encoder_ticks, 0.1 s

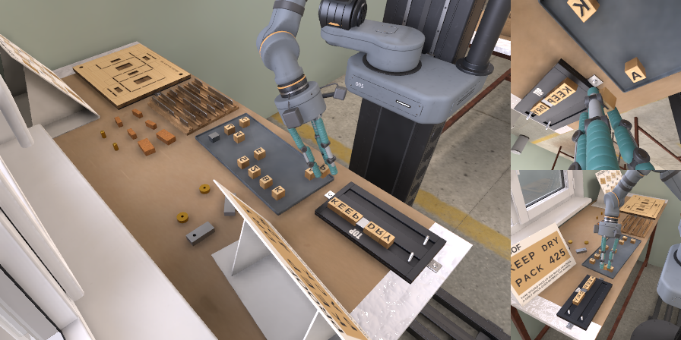R joints 76 -91 34 113 34 48 -33, 409 75 878, -9 47 -88, -7 -88 -46, 31. Torso joints 720. Base. Camera 948 442 1474, -48 -55 -69, -74 68 -3
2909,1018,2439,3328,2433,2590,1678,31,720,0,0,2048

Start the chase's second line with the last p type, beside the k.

2870,969,2445,3336,2489,2557,1725,26,720,0,0,2048
